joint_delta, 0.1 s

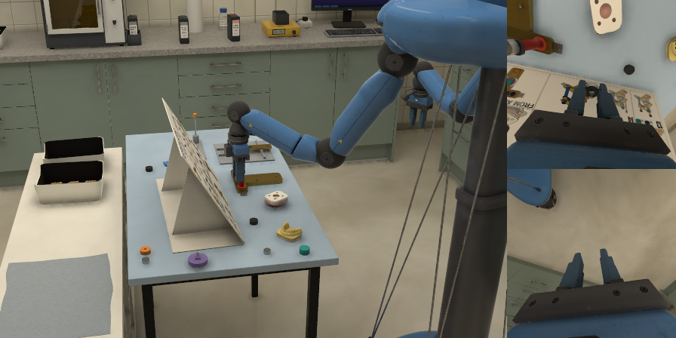R joints 10 30 76 0 -106 60, 600 -308 106, 0 0 -100, 94 34 0, 33. L joints 45 23 91 -1 -114 36, 416 560 125, -1 1 -100, -99 15 1, 24. Torso joints 789. Base. Camera -1385 1327 1065, 82 -38 -42, -41 -91 0

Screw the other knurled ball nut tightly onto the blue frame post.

L448542459503499636476 B500500500
